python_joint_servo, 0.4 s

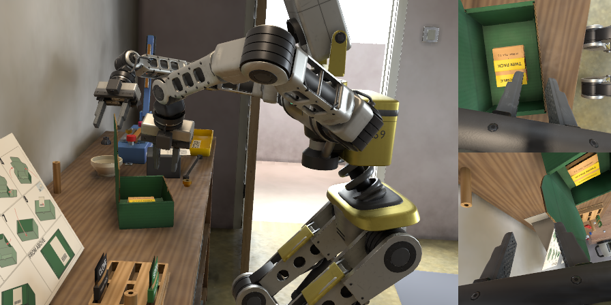R joints 92 47 -82 79 -60 63 -42, 568 -151 898, 24 69 -68, -94 35 2, 51. L joints 125 28 -125 104 -48 49 -52, 428 38 843, 1 -39 -92, -96 24 -11, 30. Torso joints 231. Base. Camera 503 1254 1203, -18 -95 -26, -98 17 5
right.servo_j([1.604, 0.827, -1.434, 1.384, -1.042, 1.104, -0.730])
right.gripper.move(0.051)
left.servo_j([2.180, 0.494, -2.180, 1.812, -0.844, 0.857, -0.910])
left.gripper.move(0.030)
torso.move(0.231)
base.move(0.000, 0.000, 0.000)

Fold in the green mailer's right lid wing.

right.servo_j([1.580, 0.756, -1.417, 1.248, -1.030, 1.059, -0.769])
left.servo_j([2.190, 0.493, -2.279, 1.908, -0.874, 0.688, -0.560])
